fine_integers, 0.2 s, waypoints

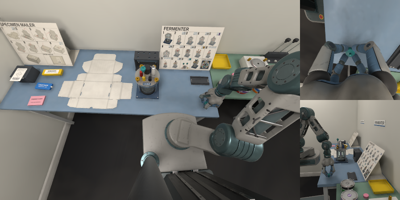R 262 -250 39, 0 0 -100, 77 -64 0, 23, tips 0 -20 157, 21 0 157, 0 22 157, -21 0 156. Base. Camera -1 159 753, 40 -2 -92, -6 -100 0
26180,-25041,3888,28447,13250,-15,2263,0,-2006,15689,2085,0,15698,0,2158,15662,-2086,0,15643,0,0,0

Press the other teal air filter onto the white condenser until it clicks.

27234,-22507,7881,28442,13269,-23,812,0,-1354,15392,967,0,15190,0,1048,15156,-1060,0,15164,0,1,-1
